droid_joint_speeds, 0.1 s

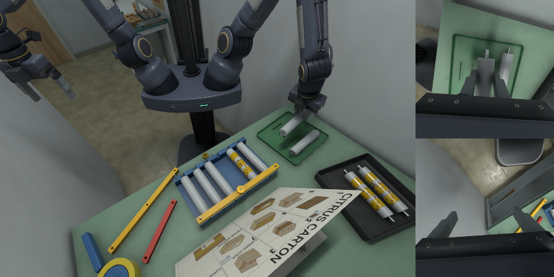R joints 15 -2 -4 101 -20 75 -15, 341 -391 1129, 0 0 -100, 0 100 0, 110. L joints 29 18 -10 120 -43 38 -51, 279 448 914, -14 16 -98, 74 67 0, 31. Torso joints 563. Base. Camera 810 136 1454, -63 -8 -78, -1 100 -9

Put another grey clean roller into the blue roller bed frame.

[0.00, 0.00, 0.00, 0.00, 0.00, 0.00, 0.00, 0.00, -0.49, -0.12, 0.10, 0.00, 0.19, 0.53, 0.87, 1.00, 0.000, 0.000, 0.000, 0.00]
